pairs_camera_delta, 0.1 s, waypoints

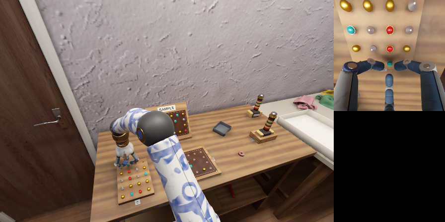R -210 277 796, 1 82 57, -98 -12 19, 25, tips 0 -21 133, 18 10 132, -17 10 133. Base. Camera 729, 0 -82 -57

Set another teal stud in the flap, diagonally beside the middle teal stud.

position x=+0 y=+11 z=+8 rotation rx=+0.1 ry=+0.1 rz=-0.2 thumb thumb_x=+0 thumb_y=+1 thumb_z=+0 index index_x=+0 index_y=+0 index_z=+0 middle middle_x=+0 middle_y=+0 middle_z=+0 | base forward=+0 left=+0 turn_left=+0.0
